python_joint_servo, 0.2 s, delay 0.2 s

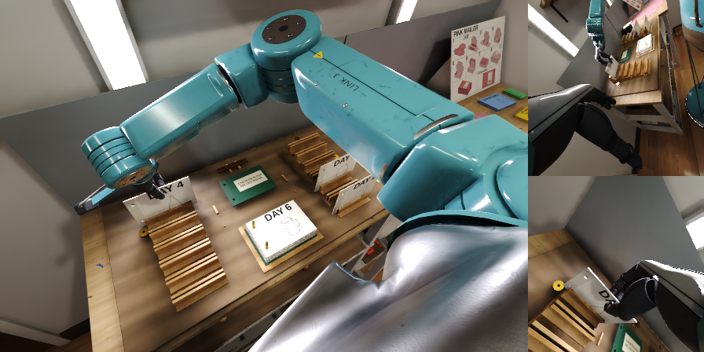R joints 101 19 -112 97 55 -80 94, 539 -108 959, -4 -17 -98, 98 -20 0, 14, tips 15 33 124, 21 61 126, 4 61 125. L joints 60 95 -52 124 114 -59 -36, 361 330 1055, 0 0 -100, -49 87 0, 96, tips 15 12 123, 21 -106 124, 4 -106 125. Torso joints 334. Base. Head -42 48. Camera 117 -53 1389, 50 -45 -74, -67 -74 0
right.servo_j([1.768, 0.339, -1.952, 1.694, 0.957, -1.402, 1.649])
right.gripper.move(0.014)
right.move_thumb(0.015, 0.033, 0.124)
right.move_index(0.021, 0.061, 0.126)
right.move_middle(0.004, 0.061, 0.125)
left.servo_j([1.042, 1.650, -0.906, 2.158, 1.991, -1.024, -0.634])
left.gripper.move(0.096)
left.move_thumb(0.015, 0.012, 0.123)
left.move_index(0.021, -0.106, 0.124)
left.move_middle(0.004, -0.106, 0.125)
torso.move(0.334)
base.move(0.000, 0.000, 0.000)
head.move(-0.738, 0.831)

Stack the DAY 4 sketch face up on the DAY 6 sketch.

right.servo_j([1.769, 0.340, -1.952, 1.695, 0.959, -1.401, 1.648])
right.gripper.move(0.000)
right.move_thumb(0.016, 0.042, 0.123)
right.move_index(0.021, 0.057, 0.126)
right.move_middle(0.004, 0.055, 0.125)
